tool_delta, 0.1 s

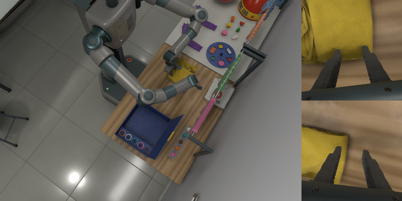R 260 1524 587, -8 97 22, -55 14 -82, 46. L 196 1525 713, 21 98 3, -54 14 -83, 46. Base. Camera 1586, 1 95 30, 100 -1 0

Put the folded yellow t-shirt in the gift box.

R504472519500498500500 L498533510500502500500 B500500500
